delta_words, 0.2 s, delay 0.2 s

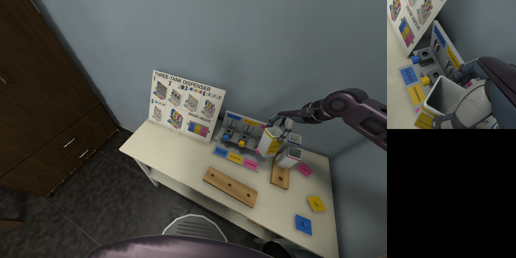R 299 413 301, -27 92 -29, -15 26 95, 47, tips 12 9 105, 20 68 105, 5 68 105, -9 35 47, -18 35 43. Base. Head 7 52. Camera 668, 0 79 61, 100 0 0

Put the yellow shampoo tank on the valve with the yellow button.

R left 33 up 12 away 33 tipaway 5 cw 17 tipright 4 close 15t501524496i499488499m500489498r500500500l501499501
